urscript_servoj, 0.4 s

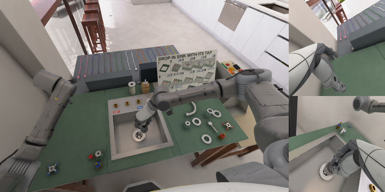R joints 55 50 -85 116 82 -41 -37, 455 -82 891, -1 -1 -100, -27 96 0, 9, tips 16 35 134, 26 59 136, 7 62 135, -11 47 60. L joints 27 27 -20 102 9 -91 47, 681 305 1003, 0 0 -100, -94 -33 0, 91, tips 10 2 133, 26 -105 135, 7 -105 135, -11 -43 71. Torso joints 866. Base. Head -12 50. Camera 132 -16 1560, 63 -13 -77, -21 -98 0
servoj([0.9556, 0.8795, -1.4786, 2.0307, 1.4389, -0.7159, -0.6459]) # right
rq_move(233) # right
set_thumb([0.016, 0.035, 0.134]) # right
set_index([0.026, 0.059, 0.136]) # right
set_middle([0.007, 0.062, 0.135]) # right
set_ring([-0.011, 0.047, 0.060]) # right
servoj([0.4772, 0.4720, -0.3415, 1.7801, 0.1608, -1.5818, 0.8142]) # left
rq_move(32) # left
set_thumb([0.010, 0.002, 0.133]) # left
set_index([0.026, -0.105, 0.135]) # left
set_middle([0.007, -0.105, 0.135]) # left
set_ring([-0.011, -0.043, 0.071]) # left
set_torso([0.866])
set_base([0.000, 0.000, 0.0000])
set_head([-0.2098, 0.8721])

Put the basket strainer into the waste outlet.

servoj([0.9063, 0.7093, -1.5234, 1.7934, 1.4337, -0.6547, -0.7446]) # right
rq_move(255) # right
set_thumb([0.017, 0.048, 0.131]) # right
set_index([0.024, 0.052, 0.133]) # right
set_middle([0.006, 0.055, 0.132]) # right
servoj([0.4756, 0.4720, -0.3410, 1.7821, 0.1611, -1.5818, 0.8145]) # left
set_middle([0.007, -0.106, 0.135]) # left
set_base([0.000, 0.000, -0.0003])
set_head([-0.2124, 0.8698])
